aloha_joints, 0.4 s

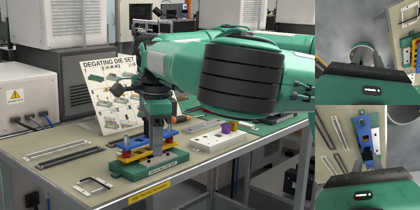R joints 93 4 -89 77 -88 91 3, 606 88 161, 0 0 -100, -94 35 0, 31. L joints 125 71 -122 125 -81 85 -92, 452 354 180, 0 0 -100, 61 -79 0, 35. Torso joints 605. Base. Camera 74 1137 522, 42 -87 -27, -90 -43 1
[2.174, 1.240, -2.125, 2.177, -1.411, 1.484, -1.611, 0.32, 1.615, 0.076, -1.561, 1.337, -1.533, 1.591, 0.052, 0.29, 0.605, 0.000, 0.000, 0.000]

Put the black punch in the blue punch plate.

[2.174, 1.240, -2.125, 2.177, -1.411, 1.484, -1.611, 0.32, 1.603, 0.080, -1.569, 1.343, -1.543, 1.579, 0.054, 0.00, 0.605, 0.000, 0.000, 0.000]
